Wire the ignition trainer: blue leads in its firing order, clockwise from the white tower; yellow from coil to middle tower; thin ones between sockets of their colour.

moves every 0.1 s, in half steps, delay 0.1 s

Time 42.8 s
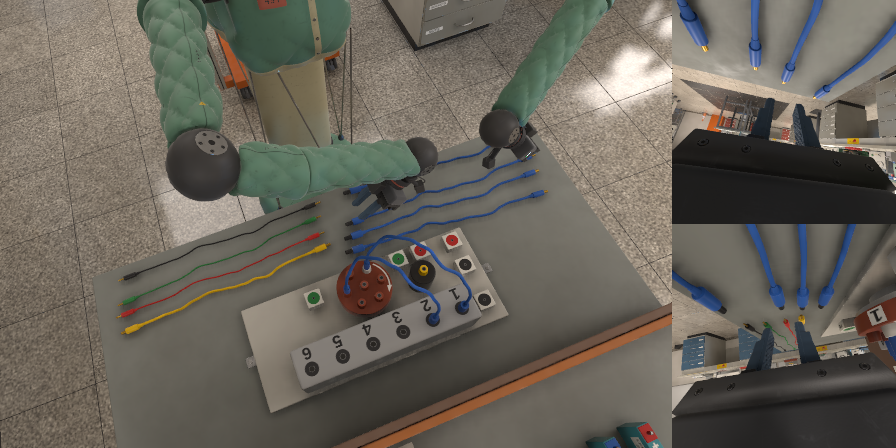C565 R497758379435572475536500407030e434650351 L614758425564572527461500592027e642662505

hold
hold
L498494500
R498498500
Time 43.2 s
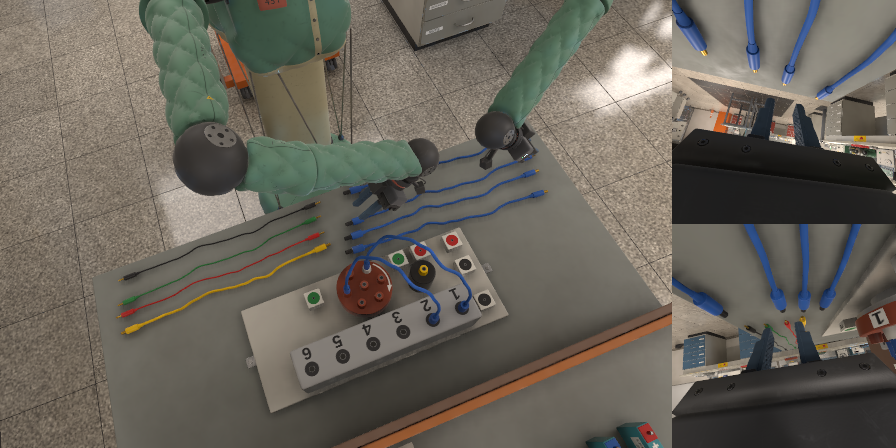C565 R497759379434571474536500407030e436649352 L614759425566570525464500593027e642662504

hold
R496498500 L496496500
R494498500
L496496500
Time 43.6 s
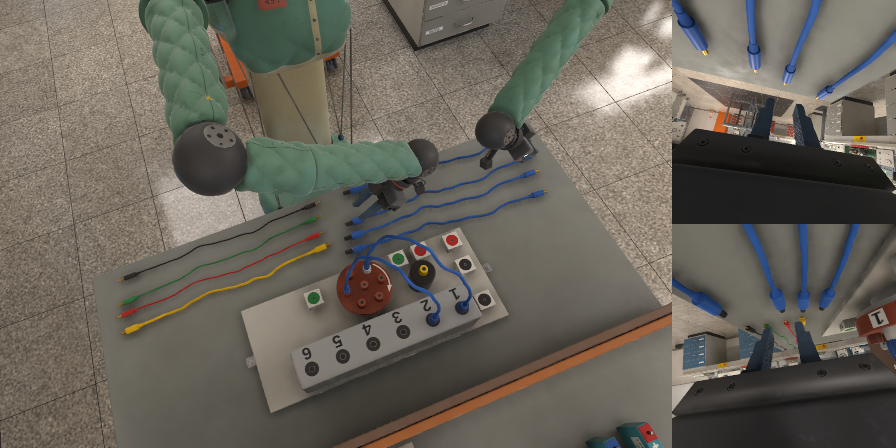C565 R497759379434571474536500407030e436649352 L614759425566571525464500593027e642662504

R496498500
R498498500
hold
R498506502 L498506500
R496520502 L498520498
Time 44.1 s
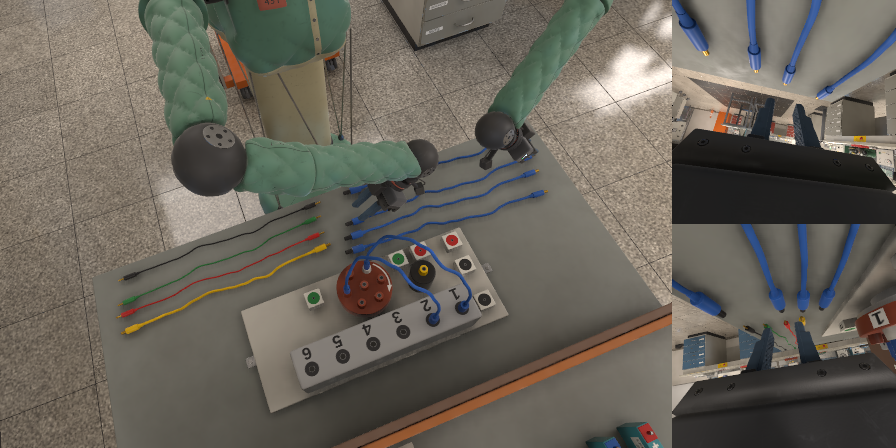C565 R497759379434571474536500407030e436649352 L614759425566571525464500593027e642662503

R496532502 L498530498
R496536500 L498534500
R496534500500498500500 L496532500
R496528502 L496528502
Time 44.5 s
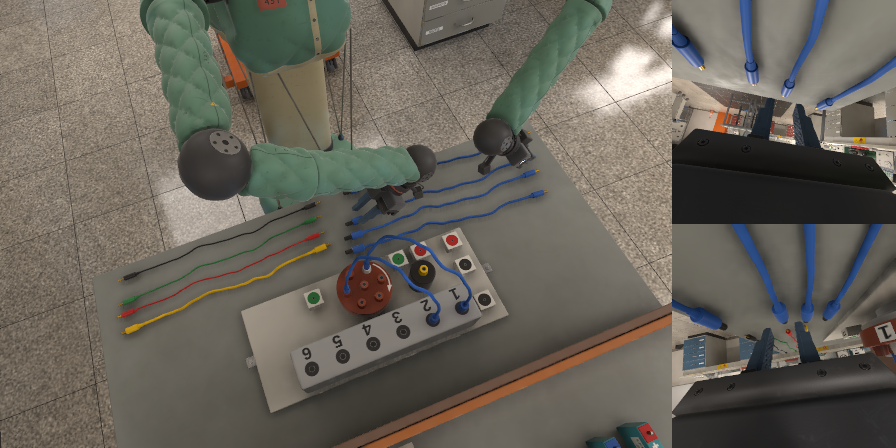C565 R496766379434571474536500407030e437654352 L614765424566570526464500593027e641665501

R498522502500500500500 L498522502
R498516502 L498514502
R498508502 L498508502
R498502500
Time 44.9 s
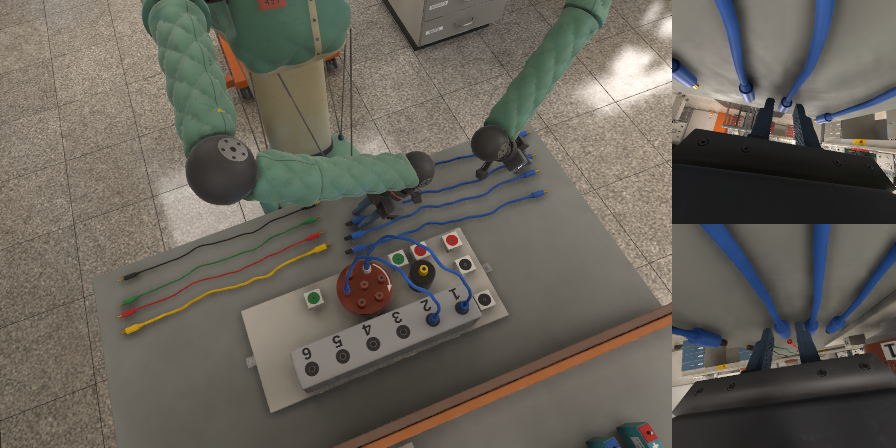C565 R496771379434571474537500407030e438658352 L614771424566570526464500593027e641667499

hold
hold
R498498502500500500470 L496498500500502500473
hold
hold
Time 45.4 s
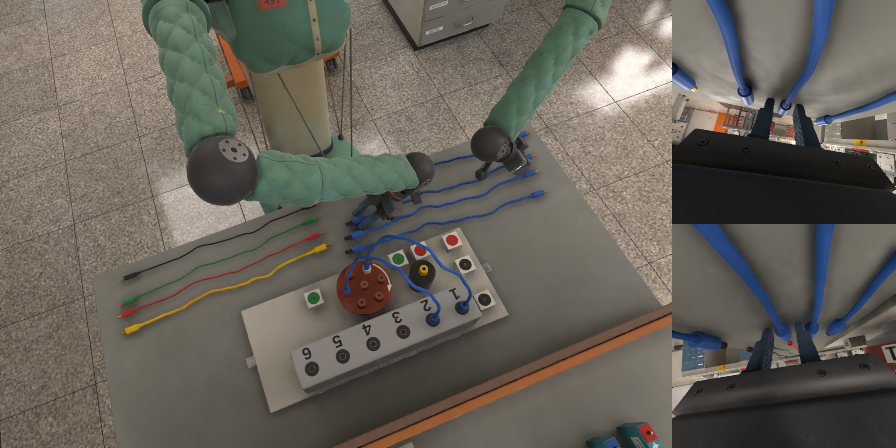C565 R496772379434571474537500407030e439658352 L614772424566570525464500593027e641667498

hold
hold
hold
hold
hold
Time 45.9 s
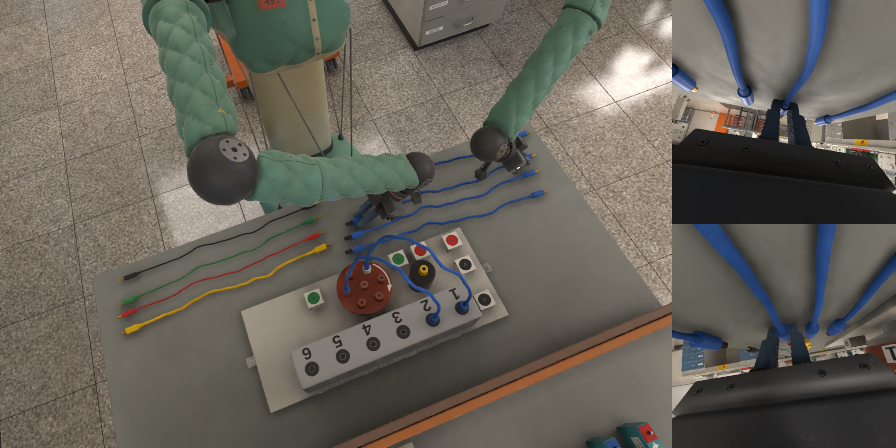C565 R496772379434571474537500407016e439658352 L614772424566570525465500594011e641667498

R496478498502500498500 L498486502497494508500
R496454496502502494500 L496472500493486514500
R494432494503506490500 L488458501489480519500
R487420491505508488500 L480454499489478523500
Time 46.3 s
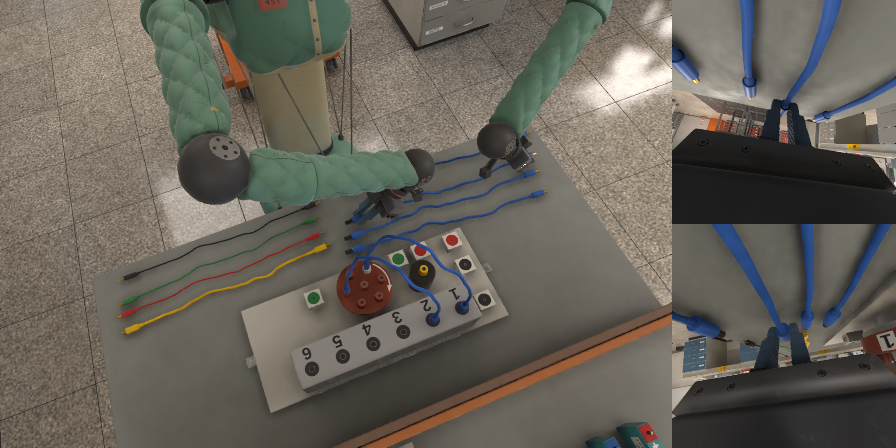C565 R496766378436573476536500407016e436655352 L614768424559576527458500591011e641667502

R485414483505510484500 L474454494487474523500e503486520
R482414477505512484500 L467456490485472523500e501488512
R480420473505510484500 L461460487485472521500e503492510
R480424469505508482500 L455464487485472521500e500498506
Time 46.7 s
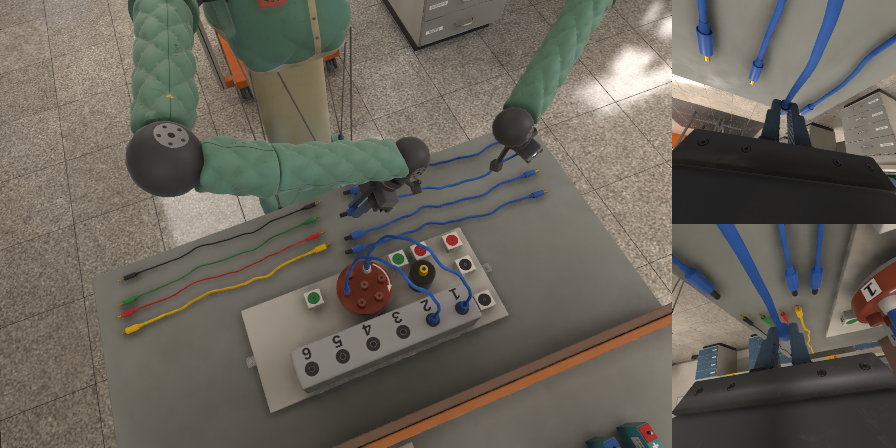C565 R493748374444581483528500404016e421643349 L608759422540587528441501581011e642663509

R476426468505508482500 L447466483483470519500
R474426464505506482500 L441466482483470517500
R470438464505502482500 L437472480483470517500
R467440460505502482500 L432472476481470515500
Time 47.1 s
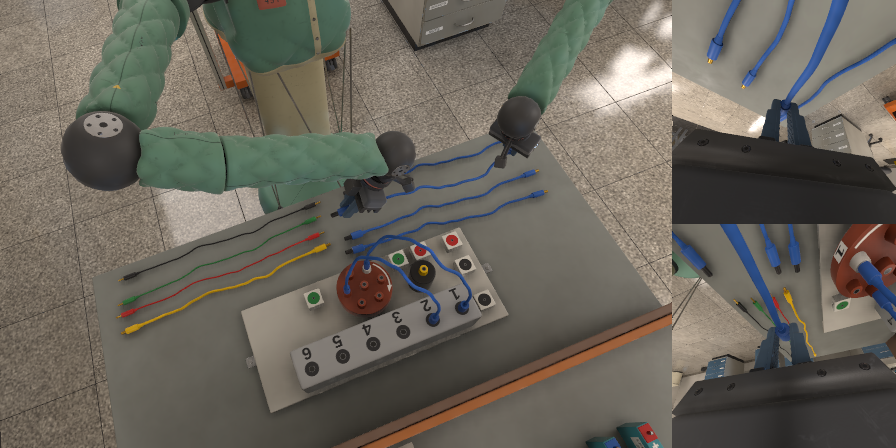C565 R489733366455589489524500403016e402635348 L597753418521595524425501566011e643663511

R463446456505500480500e414486506 L428474473481468513500e499498478
R461452452505496480500e412492508 L424476471481470513500e496496472
R459456451505494482500e416498510 L420476471481470511500
R457460449505492482500e415506512 L418478467481468509500
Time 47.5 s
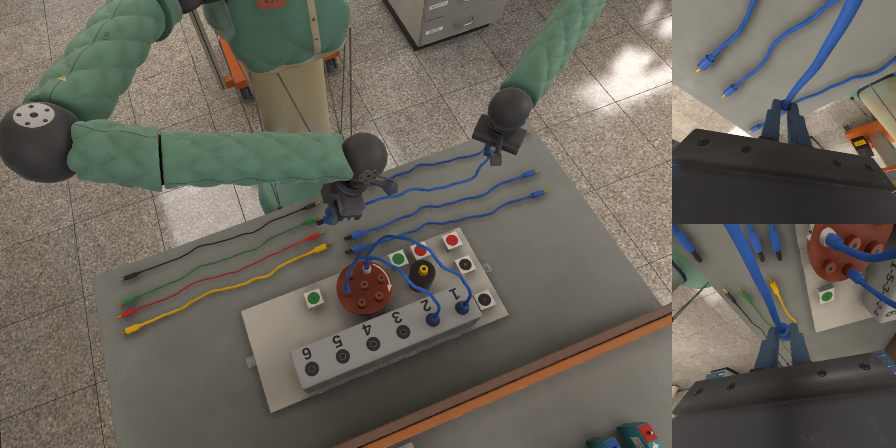C565 R481721356469595492525500403016e380630349 L581747412507599513411500546011e642662509

R454466445505490480500e415514514 L416480465480468507500
R452470441507488480500e415518516 L416482465480468507500
R450474439507484480500e421522517 L411482462478470505500
R448478437507482480500e423528519 L411484458478468505500
